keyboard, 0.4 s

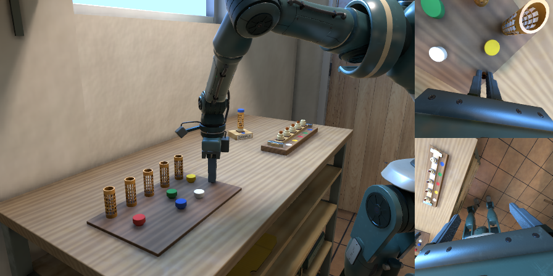R 661 16 1158, 0 100 0, 100 0 9, 110. L 14 365 829, 0 100 1, 9 -1 100, 12. Base. Camera 392, 0 29 96, 100 0 0

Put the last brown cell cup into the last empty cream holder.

L> d2 r11 w5 x2
